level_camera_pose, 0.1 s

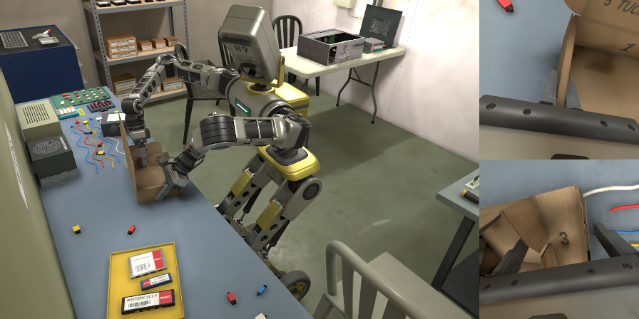R -374 776 1160, 12 96 -26, -38 29 88, 110. L -272 793 952, -61 76 -22, -40 -5 92, 9. Base. Camera 815, 1 56 83, 100 -1 0
R406694540512596474462529588110 L432698488439576478460495592009 B500500500

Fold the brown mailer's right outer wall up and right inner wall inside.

R408696537512595472462530587110 L432699488438575478460494592008
